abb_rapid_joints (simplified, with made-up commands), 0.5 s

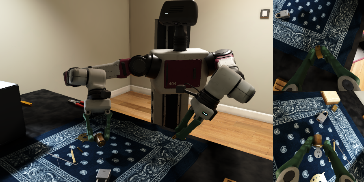R joints 13 83 104 -106 64 11, 479 -390 61, 66 2 -75, 12 -99 7, 30. L joints 86 -3 24 -133 97 -68, 519 -132 78, -14 -52 -84, -98 16 7, 15. Torso joints 514. Camera 1160 -351 427, -95 12 -30, 12 99 -1
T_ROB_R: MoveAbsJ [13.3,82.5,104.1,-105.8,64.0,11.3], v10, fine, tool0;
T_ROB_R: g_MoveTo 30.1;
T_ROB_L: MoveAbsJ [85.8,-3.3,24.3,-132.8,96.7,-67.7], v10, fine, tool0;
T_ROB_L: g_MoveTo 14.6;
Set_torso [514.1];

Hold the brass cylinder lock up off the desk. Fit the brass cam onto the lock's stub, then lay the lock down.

T_ROB_R: MoveAbsJ [25.8,73.4,112.5,-118.6,69.7,3.4], v200, fine, tool0;
T_ROB_R: g_MoveTo 0.0;
T_ROB_L: MoveAbsJ [90.9,-0.2,34.4,-133.7,97.5,-22.3], v200, fine, tool0;
T_ROB_L: g_MoveTo 0.0;
